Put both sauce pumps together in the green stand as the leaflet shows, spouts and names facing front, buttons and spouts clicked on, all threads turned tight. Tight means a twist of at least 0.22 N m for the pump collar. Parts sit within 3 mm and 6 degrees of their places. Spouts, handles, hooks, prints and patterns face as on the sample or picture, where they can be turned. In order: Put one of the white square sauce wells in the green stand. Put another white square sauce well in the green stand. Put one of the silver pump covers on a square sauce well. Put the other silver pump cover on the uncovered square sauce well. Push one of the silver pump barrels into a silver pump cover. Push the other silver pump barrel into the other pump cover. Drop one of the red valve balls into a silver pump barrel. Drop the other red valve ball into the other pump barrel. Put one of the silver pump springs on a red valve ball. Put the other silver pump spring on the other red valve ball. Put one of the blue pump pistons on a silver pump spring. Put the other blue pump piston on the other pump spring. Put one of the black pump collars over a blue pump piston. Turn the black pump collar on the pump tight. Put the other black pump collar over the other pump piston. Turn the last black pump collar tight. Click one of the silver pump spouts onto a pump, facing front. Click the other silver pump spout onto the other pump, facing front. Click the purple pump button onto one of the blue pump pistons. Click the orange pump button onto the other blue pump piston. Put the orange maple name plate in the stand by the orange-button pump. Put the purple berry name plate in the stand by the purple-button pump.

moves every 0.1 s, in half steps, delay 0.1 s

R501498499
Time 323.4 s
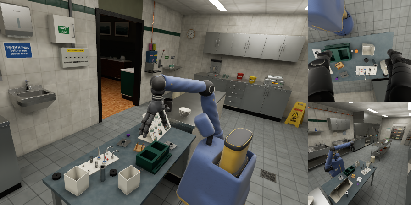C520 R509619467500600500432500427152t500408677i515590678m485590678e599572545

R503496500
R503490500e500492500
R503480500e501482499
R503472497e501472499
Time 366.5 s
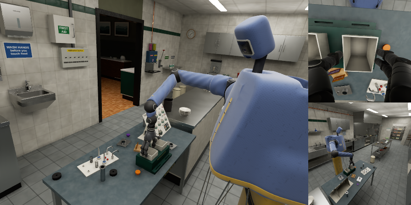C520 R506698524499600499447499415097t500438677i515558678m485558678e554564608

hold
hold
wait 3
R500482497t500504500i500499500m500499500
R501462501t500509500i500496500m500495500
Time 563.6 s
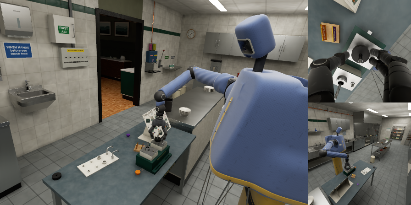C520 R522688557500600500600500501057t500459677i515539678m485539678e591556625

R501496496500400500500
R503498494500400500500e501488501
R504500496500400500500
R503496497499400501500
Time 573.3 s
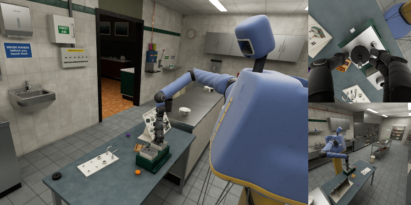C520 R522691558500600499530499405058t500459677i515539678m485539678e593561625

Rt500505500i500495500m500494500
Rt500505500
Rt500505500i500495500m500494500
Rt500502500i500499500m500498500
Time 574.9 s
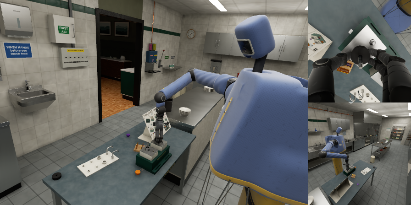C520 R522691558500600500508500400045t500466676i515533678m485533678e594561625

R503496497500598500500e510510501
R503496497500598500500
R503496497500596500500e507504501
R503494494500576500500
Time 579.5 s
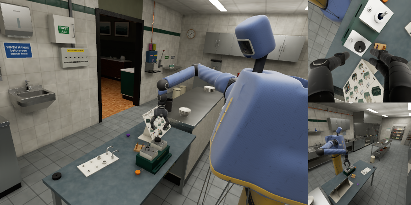C520 R523665557500600500400500505057t500460676i515539678m485539678e599550626

hold
B501504498
B504512494
B507521489
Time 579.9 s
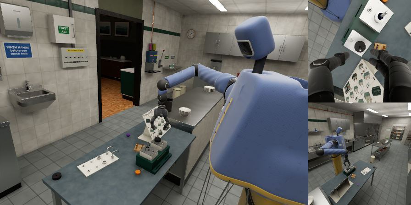C520 R523665557500600500400500505057t500460676i515539678m485539678e600550626

B509530485
B512538481
B515545477
B517551474
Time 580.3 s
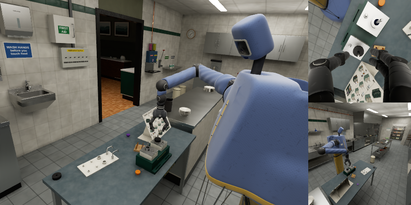C520 R520665550500600500400500510057t500460676i515539678m485539678e599550617

B518556471
B520561469
B522565467
B523568465
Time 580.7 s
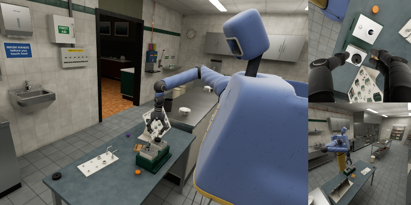C520 R516665539500600500402500519057t500460676i515539678m485539678e601550600

B523568465
B523568465
B522567466
B521564467
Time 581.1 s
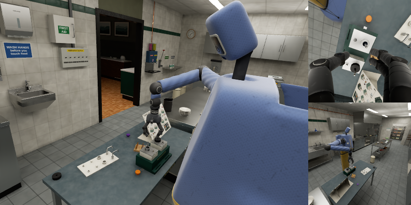C520 R509665526500600500404500529057t500460676i515539678m485539678e599550578

B520562468
B519557471
B517551474
B515544477
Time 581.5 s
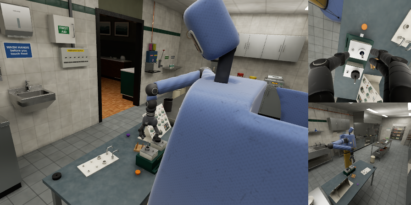C520 R502665516500600500407500537057t500460676i515539678m485539678e597550558

B512537481
B509529485
B506520490
B503512494
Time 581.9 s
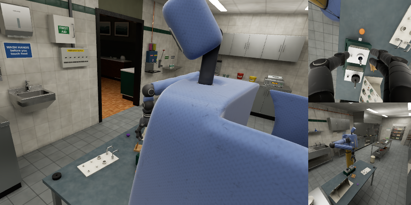C520 R497665510500600500409500542057t500460676i515539678m485539678e595550546

hold
hold
hold
hold
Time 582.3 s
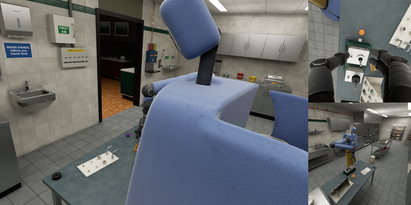C520 R497665510500600500409500542057t500460676i515539678m485539678e594550544

hold
hold
hold
hold
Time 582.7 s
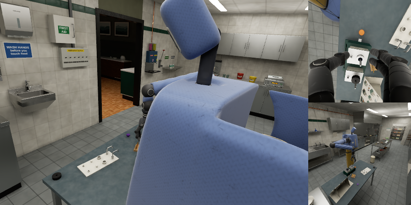C520 R497665509500600500409500542057t500460676i515539678m485539678e593550544

hold
R491482495500496500500t500493501i500507501m500506500e493482499
R475472491500490500500e477462501
R445488486500476500500i500505500e441470506
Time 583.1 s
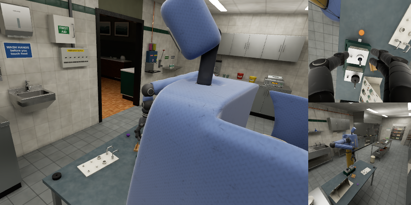C520 R496663509500600500409500541063t500456677i515542678m485542678e593548544

R418516477500464500500t500498500e406492509
R402532474500456500500e390506509
R397536474500454500500e384512503
R398534476501452501500e388514499
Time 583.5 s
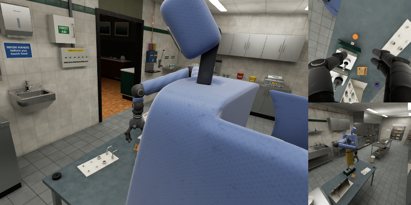C520 R478667506500600499401500515070t500453677i515545678m485545678e574544546

R401534473501452501500e394516496
R401532473500454503500e396518490
R399534471500454503500e397518486
R398534473501454501500e396518481
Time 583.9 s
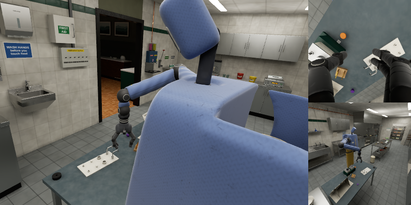C520 R457675501501600499402500481070t500453677i515545678m485545678e549547545

R400534474501454501500e394520474
R397534474500452503500e399526471
R397536474500454503500e408536471
R400534474500454503500e409534467
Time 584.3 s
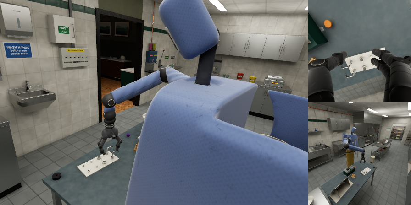C520 R435683496501600500414500448070t500453677i515545678m485545678e525550539

R400536474501454501500
R398534473501452501500
R398534473500454503500
R398534473500454503500
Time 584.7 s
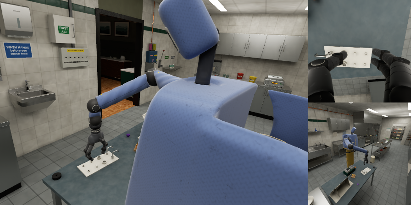C520 R413691491501600499437500422070t500453677i515545678m485545678e504556531

R401534475501454501500
R400536474501454501500
R397534474500454503500e406518428
R398534476500454503500e408518423
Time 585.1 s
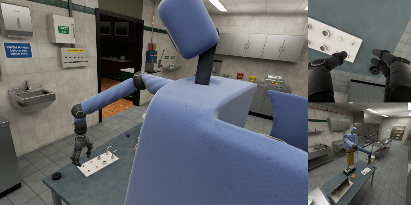C520 R392699486501600499466500406070t500453677i515545678m485545678e484561518

R398532476502452504500e409522418
R400534474503452503500e415532410
R400534474501454501500e414536398
R404534475501458501500e419536392
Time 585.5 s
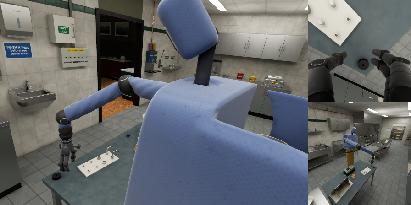C520 R370707481501600499501499400070t500453677i515545678m485545678e465565501

R410528478502460504500e430550402
R433520482502468504500e452556425
R458514489501480501500e471554442
R481506497501490501500e483536466
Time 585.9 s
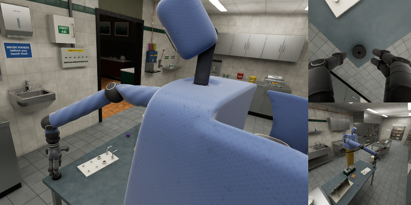C520 R353713477500600499527499404070t500453677i515545678m485545678e451573481

Re495520485
hold
hold
hold
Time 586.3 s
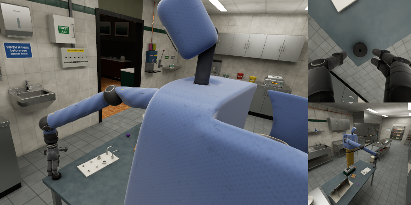C520 R351714477500600499530499404070t500453677i515545678m485545678e450576478

hold
R503498497
R504500498
hold
hold
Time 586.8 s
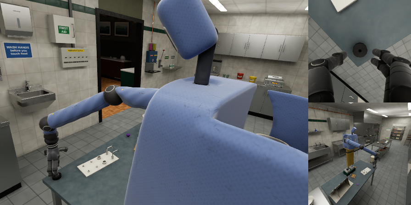C520 R352714477500600500529500404070t500453677i515545678m485545678e450576479

hold
R500514497
R500530497
R501540496
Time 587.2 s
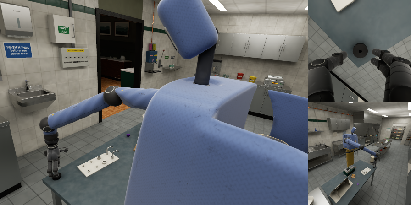C520 R352716477500600499529499404070t500453677i515545678m485545678e450577478

R500538497
R503532497e493550475
R503522497e497544479
R503508500501502501500e498528487
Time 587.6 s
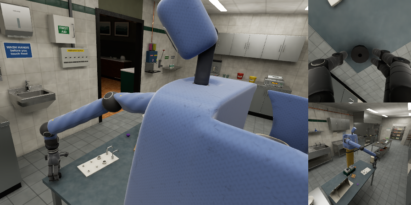C520 R351724477500600499529499404070t500453677i515545678m485545678e449585475

R503500497
hold
hold
R501498499t500504500i500496500m500496500
Rt500505500i500495500m500495500
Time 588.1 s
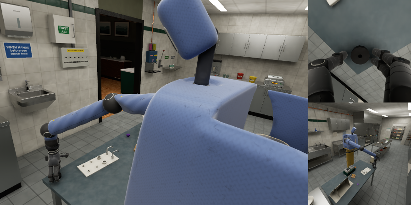C520 R352725477500600500529500404070t500453677i515545678m485545678e450587475

Rt500505500i500495500m500495500
Rt500505500i500495500m500495500
Rt500505500i500495500m500495500
Rt500506500i500495500m500495500
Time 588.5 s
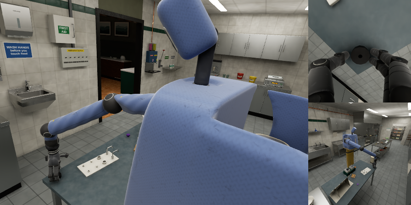C520 R352725477500600500529500404057t500459677i515539678m485539678e450587475

Rt500506500i500495500m500495500
Rt500506500i500495500m500495500
Rt500501500i500495500m500499500
Rt500506498i500496499m500496499
Rt500516495i500490497m500489497
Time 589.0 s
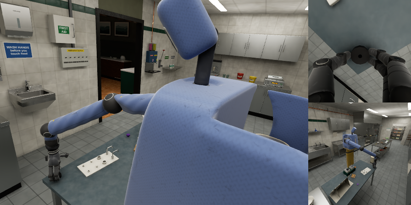C520 R352725477500600500529500404049t500463677i515534678m485535678e450587475

Rt500525492i500484495m500482495
Rt500525492i500481495m500480495
Rt500525492
Ri500481495m500480495
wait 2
R508478500500496500500
R519458503501492499500
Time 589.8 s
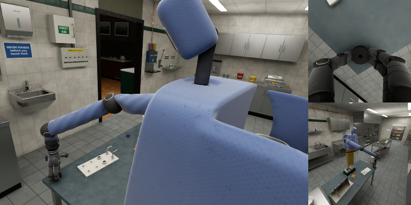C520 R352725477500600500529500404045t500466676i515534678m485534678e450587475

R545442513501478499500
R573442520499462499500
R591440531499454499500
R598442529499450499500
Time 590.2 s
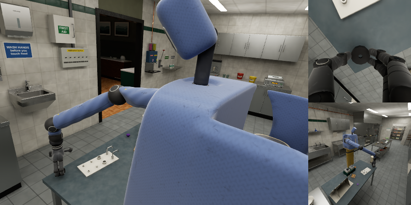C520 R360715480500600501543501410045t500466676i515534678m485534678e457576489

R596442528499448499500e559420575
R596442528499448499500
R593440528499450499500
R598442529499450499500
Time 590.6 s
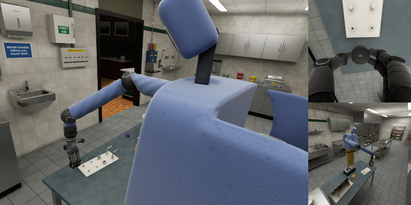C520 R380704486499600501573501432045t500466676i515534678m485534678e471558507

R598442529499448499500
R599446530498448496500e581454557
R599446530500448497500e585460555
R599450530500448497500e585460549
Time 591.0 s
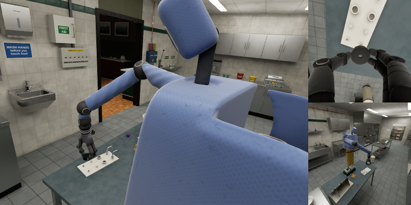C520 R401692493499600500593501463045t500466676i515534678m485534678e488543520

R599450530500446497500e593472552
R602456530500444497500e595480547
R602460530499444499500e603486547
R604462531499446499500e606494544
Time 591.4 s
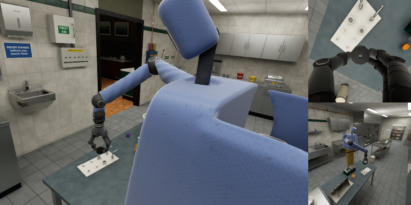C520 R422682500499600501600501502045t500466676i515534678m485534678e508536530

R605466533500446497500e605492538
R606468531500444497500e612502537
R606474531500442497500e618502533
R608476533501442499500
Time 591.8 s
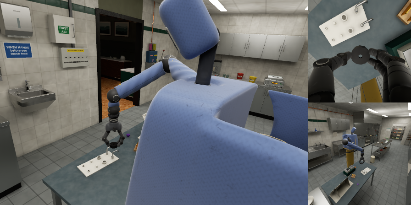C520 R444675507499600500591501541045t500466676i515534678m485534678e532533539

R608480533501444499500
R608482533500444497500
R605482533499442499500e612486507
R608484533499442499500e616490502
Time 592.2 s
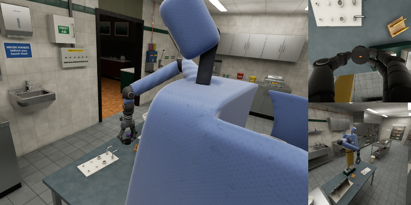C520 R467671515499600500567500574045t500466676i515534678m485534678e557531543

R608486533501442499500e617494498
R608486533501442499500e619502494
R602490530500444497500e613508491
R595502526500450497500
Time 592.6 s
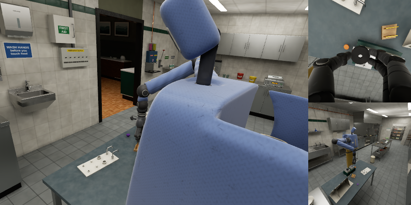C520 R490669522499600500530500595045t500466676i515534678m485534678e582529543

R560530517501468499500e569546498
R522550506e529568507
R500550497500498497500e499562510
R497534497e497542506
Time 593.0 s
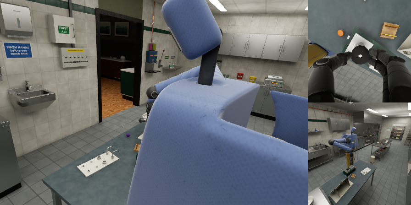C520 R503674526499600500506500600045t500466676i515534678m485534678e597537542

R498514496
hold
hold
hold
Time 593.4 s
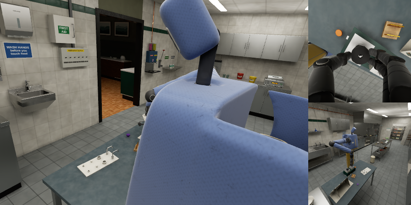C520 R503679526500600500506500600045t500466676i515534678m485534678e596542543

R500498497
hold
R497498497
hold
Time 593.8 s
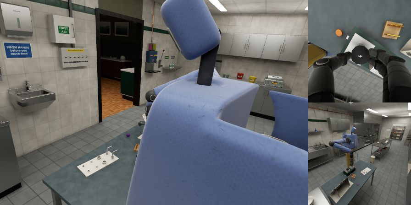C520 R503679526500600500506500600045t500466676i515534678m485534678e596542543

R498496496
hold
hold
hold
R504498498502506515500
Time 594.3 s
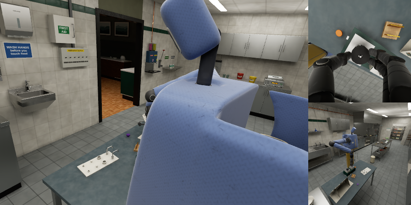C520 R502679526500600500506500600045t500466676i515534678m485534678e596542543

R508498497503512530500
R514500496499514537500
R510500495499514537500e635564458
R504502498500508524500e593556468
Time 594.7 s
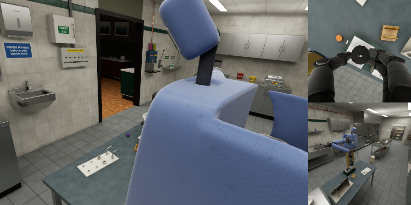C520 R503680526484599501512501599045t500466676i515534678m485534678e614548539

R500502497
R494502497e512516495
R494502497501500499500e503516500
R497498497501496490500
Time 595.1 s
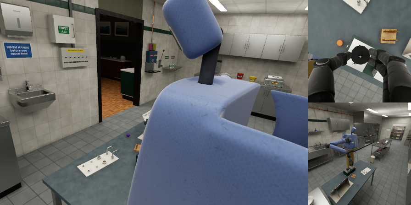C520 R503681526474597501515503599045t500466676i515534678m485534678e624555535

R497496497500492479500
R496498496500490473500
R494498497500490473500
R496496499500492476500
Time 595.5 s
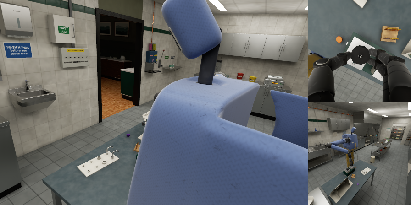C520 R503681526486599501511501599045t500466676i515534678m485534678e613553539

R497496497499494480500
R500496497499496489500
hold
hold
